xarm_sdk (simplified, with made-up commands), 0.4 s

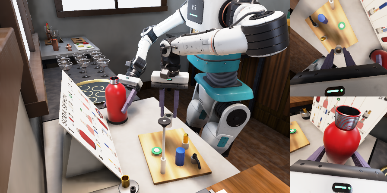R 526 106 815, 51 63 -59, 77 -63 0, 93. L 314 278 866, 0 0 -100, 95 -30 0, 37. Base. Camera 487 972 1295, -11 -89 -45, -99 13 -2
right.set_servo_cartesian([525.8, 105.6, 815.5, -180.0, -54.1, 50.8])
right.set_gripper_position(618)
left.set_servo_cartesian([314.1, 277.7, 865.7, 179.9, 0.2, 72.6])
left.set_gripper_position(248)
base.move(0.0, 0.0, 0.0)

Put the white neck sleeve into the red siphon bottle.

right.set_servo_cartesian([525.8, 105.6, 816.5, -180.0, -54.1, 50.8])
right.set_gripper_position(550)
left.set_servo_cartesian([370.6, 228.2, 935.8, 180.1, 0.2, 72.6])
left.set_gripper_position(0)
base.move(-0.1, -0.1, 0.0)
